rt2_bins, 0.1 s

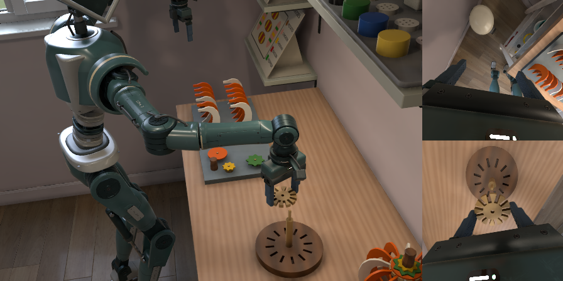R 277 -709 1040, -1 0 -100, -100 -2 1, 73. L 507 260 1105, 0 0 -100, 0 -100 0, 110. Base. Camera -308 -1430 1902, 38 71 -59, 85 -52 -7

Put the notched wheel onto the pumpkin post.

0 127 119 127 128 128 128 110 128 128 128 128 128 128 0 128 128 128
